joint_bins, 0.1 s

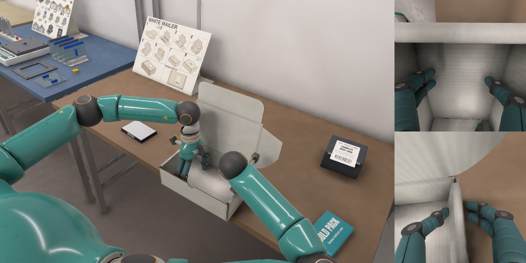R joints 82 84 -44 124 -117 81 -18, 558 -280 878, 55 -5 -84, -16 -99 -4, 30, tips 0 -27 144, 12 19 144, -12 20 145. L joints 125 25 -77 69 -79 86 62, 529 -105 870, -4 -12 -99, 99 -16 -2, 92, tips 0 55 146, 12 -54 147, -12 -54 146. Torso joints 354. Base. Camera -74 -439 1577, 70 38 -60, 48 -88 1

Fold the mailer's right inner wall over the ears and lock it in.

125 131 130 129 129 122 128 25 128 128 128 128 127 128 128 128 128 128 128 128 128 128 128 128 156 128 128 128 128 128 128 128 128 128 128 128 128 128
